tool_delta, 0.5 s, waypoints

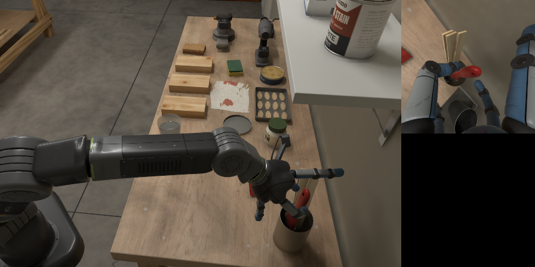R 223 618 415, 70 71 6, 9 -1 -100, 43, tips 0 -30 146, 111 0 132, 0 29 147, -111 0 132. Camera 821, -1 70 71, 100 1 0

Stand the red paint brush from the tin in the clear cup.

R500499512500500500501t500500500i505500496m500500500r495500496
